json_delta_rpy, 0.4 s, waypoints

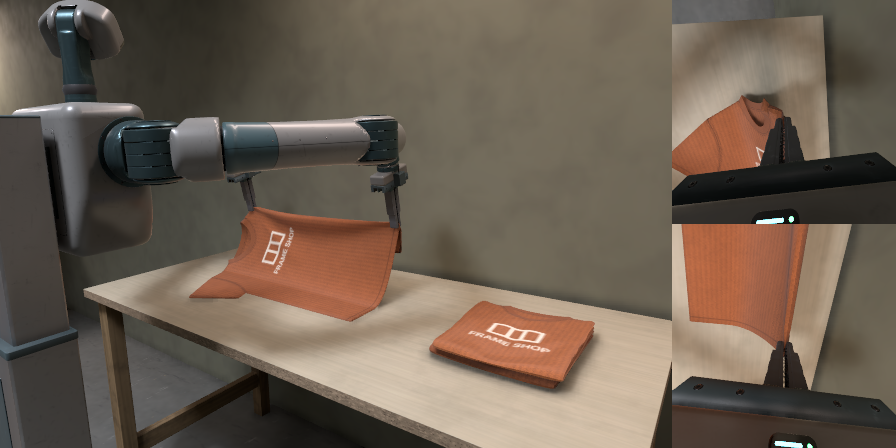R 780 -316 225, 22 0 -98, 98 0 22, 4. L 779 320 223, 21 0 -98, 98 0 21, 3. Base. Camera -419 -1070 503, 76 62 -19, 63 -78 -3

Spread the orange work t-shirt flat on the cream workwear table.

{"right": {"position": {"x": 9.7, "y": -0.3, "z": 56.5}, "rotation": {"roll": -0.2, "pitch": -5.9, "yaw": 0.1}, "grip": 0.02}, "left": {"position": {"x": 10.1, "y": 0.4, "z": 57.5}, "rotation": {"roll": -0.2, "pitch": -6.1, "yaw": 0.0}, "grip": 0.02}, "base": {"forward": 0.1, "left": 0.0, "turn_left": 0.0}}
